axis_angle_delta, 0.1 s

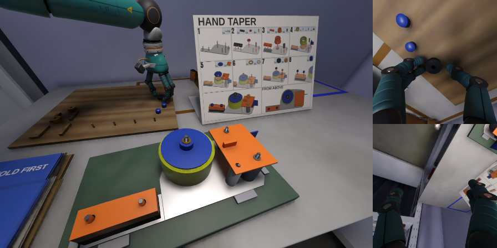R 344 -250 275, 32 -12 -94, 35 94 0, 126, tips 0 -75 146, 12 74 147, -12 74 147. L 531 339 29, 0 -1 -100, 8 100 -1, 42, tips 0 30 145, 12 -29 146, -12 -29 146. Base. Head 28 40. Camera 183 40 255, 68 36 -64, 47 -88 0

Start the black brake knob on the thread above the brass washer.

right position: 0.0 0.0 0.0
left position: 0.0 0.0 0.0; gripper: 3.4; thumb: 0.0 -0.5 0.0; index: 0.0 0.4 0.0; middle: 0.0 0.4 0.0
base: 0.0 0.0 0.0
head: 0.0 -0.1
